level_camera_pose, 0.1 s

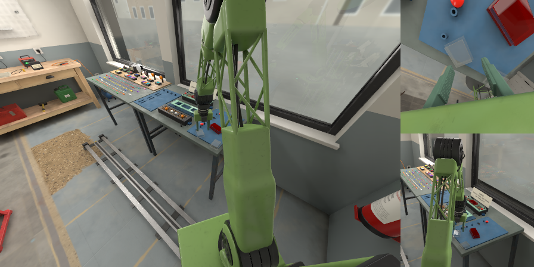R 17 583 687, 0 100 -1, 99 0 15, 60. Base. Head -16 42. Camera 1474, 0 67 74, 100 0 0
R504646422500600499599500515060 B500500500 E500500

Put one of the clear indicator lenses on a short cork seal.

R500646424500600500596500529060
